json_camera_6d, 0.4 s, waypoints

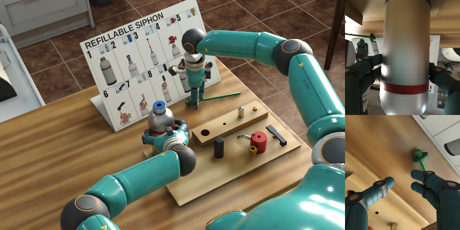R 77 -46 1472, 7 69 72, 16 -72 68, 26, tips 0 -22 145, 12 21 146, -12 22 146. L -25 40 1314, -20 -29 94, -96 23 -13, 64, tips 0 45 145, 12 -36 147, -12 -36 146. Base. Camera 1916, -6 -70 -71
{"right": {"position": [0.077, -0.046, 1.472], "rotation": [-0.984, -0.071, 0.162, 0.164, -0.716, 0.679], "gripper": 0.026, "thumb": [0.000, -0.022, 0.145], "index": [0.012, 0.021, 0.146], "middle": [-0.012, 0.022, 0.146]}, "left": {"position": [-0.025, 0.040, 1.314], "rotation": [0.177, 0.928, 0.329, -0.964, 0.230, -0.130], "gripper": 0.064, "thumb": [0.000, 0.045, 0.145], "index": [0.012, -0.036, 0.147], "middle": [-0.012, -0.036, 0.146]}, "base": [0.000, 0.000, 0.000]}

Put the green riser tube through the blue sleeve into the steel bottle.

{"right": {"position": [0.089, -0.049, 1.477], "rotation": [-0.893, 0.358, -0.275, -0.446, -0.613, 0.652], "gripper": 0.027, "thumb": [0.000, -0.021, 0.145], "index": [0.012, 0.021, 0.146], "middle": [-0.012, 0.022, 0.146]}, "left": {"position": [-0.025, 0.039, 1.313], "rotation": [0.178, 0.927, 0.329, -0.964, 0.231, -0.130], "gripper": 0.050, "thumb": [0.000, 0.008, 0.135], "index": [0.012, -0.004, 0.138], "middle": [-0.012, -0.004, 0.137]}, "base": [-0.001, 0.000, 0.000]}
